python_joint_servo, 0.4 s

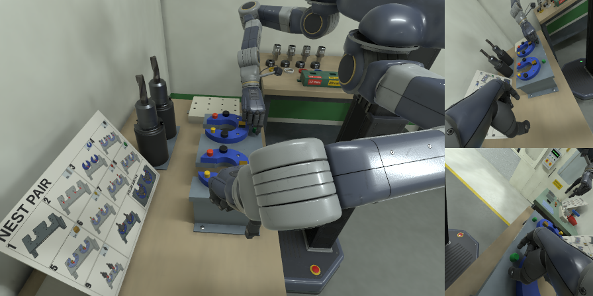R joints 38 82 -112 118 90 -38 -26, 278 2 150, -2 5 -100, -17 98 5, 28, tips 15 17 124, 15 76 126, 6 43 74, -10 40 65, -21 39 59. L joints 96 94 -87 76 130 -93 -88, 344 478 291, 0 0 -100, -34 94 0, 34, tips 15 -13 124, 15 -80 125, 6 -44 74, -10 -40 66, -21 -39 59. Torso joints 619. Base. Camera 379 738 656, 1 -77 -64, -100 -5 3
right.servo_j([0.671, 1.426, -1.955, 2.062, 1.564, -0.658, -0.462])
right.gripper.move(0.028)
right.move_thumb(0.015, 0.017, 0.124)
right.move_index(0.015, 0.076, 0.126)
right.move_middle(0.006, 0.043, 0.074)
right.move_ring(-0.010, 0.040, 0.065)
right.move_little(-0.021, 0.039, 0.059)
left.servo_j([1.674, 1.642, -1.519, 1.324, 2.276, -1.625, -1.532])
left.gripper.move(0.034)
left.move_thumb(0.015, -0.013, 0.124)
left.move_index(0.015, -0.080, 0.125)
left.move_middle(0.006, -0.044, 0.074)
left.move_ring(-0.010, -0.040, 0.066)
left.move_little(-0.021, -0.039, 0.059)
torso.move(0.619)
base.move(0.000, 0.000, 0.000)

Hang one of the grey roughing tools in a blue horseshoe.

right.servo_j([0.677, 1.466, -1.885, 2.090, 1.617, -0.702, -0.446])
right.move_thumb(0.015, 0.018, 0.124)
right.move_index(0.015, 0.077, 0.126)
right.move_middle(0.006, 0.044, 0.073)
right.move_little(-0.021, 0.039, 0.060)
left.gripper.move(0.033)
left.move_middle(0.007, -0.044, 0.074)
left.move_ring(-0.010, -0.040, 0.065)
